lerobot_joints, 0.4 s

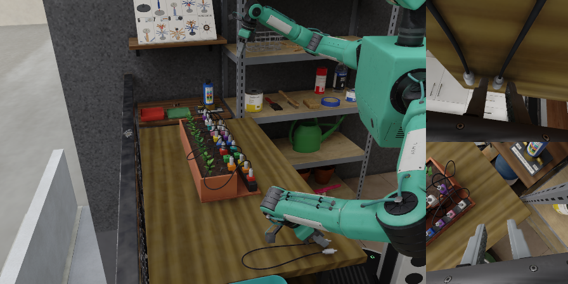R joints 79 70 -51 97 76 -105 32, 589 -523 1204, 29 -11 -95, -21 -98 5, 30. L joints 58 65 -92 111 104 -90 55, 313 319 840, -69 -15 -71, 21 -98 0, 25. Torso joints 685. Base. Camera 535 1141 1569, 10 -89 -45, -99 -10 -2
{"right_j1.pos": 79.0, "right_j2.pos": 70.0, "right_j3.pos": -51.5, "right_j4.pos": 96.5, "right_j5.pos": 76.1, "right_j6.pos": -105.1, "right_j7.pos": 31.7, "right_grip.pos": 27, "left_j1.pos": 57.8, "left_j2.pos": 64.6, "left_j3.pos": -91.9, "left_j4.pos": 110.6, "left_j5.pos": 104.1, "left_j6.pos": -90.2, "left_j7.pos": 55.3, "left_grip.pos": 23, "t1.pos": 684.5, "forward.pos": 0.0, "left.pos": 0.0, "turn_left.pos": 0.0}

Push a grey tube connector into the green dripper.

{"right_j1.pos": 79.0, "right_j2.pos": 70.0, "right_j3.pos": -51.5, "right_j4.pos": 96.5, "right_j5.pos": 76.1, "right_j6.pos": -105.1, "right_j7.pos": 31.7, "right_grip.pos": 27, "left_j1.pos": 57.7, "left_j2.pos": 64.5, "left_j3.pos": -92.0, "left_j4.pos": 110.5, "left_j5.pos": 104.0, "left_j6.pos": -90.1, "left_j7.pos": 55.3, "left_grip.pos": 0, "t1.pos": 684.5, "forward.pos": -0.1, "left.pos": 0.0, "turn_left.pos": 0.0}
